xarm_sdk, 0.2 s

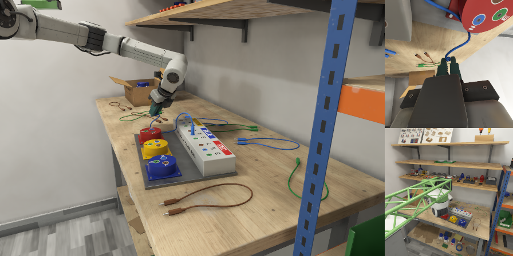R 743 304 92, -31 55 -78, -87 -50 0, 11. Base. Camera 610 -745 387, 26 91 -33, 96 -28 -1
arm.set_servo_cartesian([743.3, 303.8, 91.5, -179.9, 39.0, -60.0])
arm.set_gripper_position(97)
base.move(0.0, 0.0, 0.0)

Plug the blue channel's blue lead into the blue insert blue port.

arm.set_servo_cartesian([776.4, 254.1, 116.3, -180.2, 28.7, -47.6])
arm.set_gripper_position(0)
base.move(0.0, -0.1, 0.0)
